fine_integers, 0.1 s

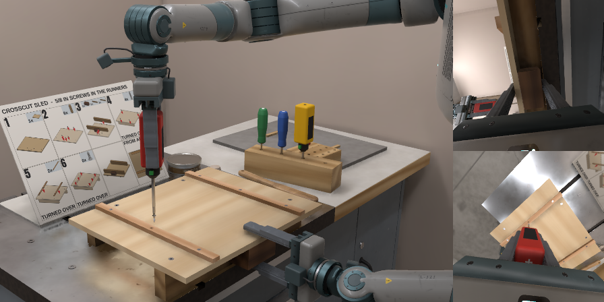R 655 12 234, -1 0 -100, 17 -99 0, 42. L 464 -28 43, 85 -53 0, 0 0 -100, 70. Base. Camera 310 1064 624, 18 -93 -32, -98 -19 1
65523,1227,23432,-31303,-2650,196,4173,46429,-2786,4315,-8948,16053,-16031,6965,0,0,0

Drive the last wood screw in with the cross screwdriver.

65726,1280,23329,-31309,-2654,192,3158,46416,-2793,4319,-8948,16050,-16035,6965,-4,2,0
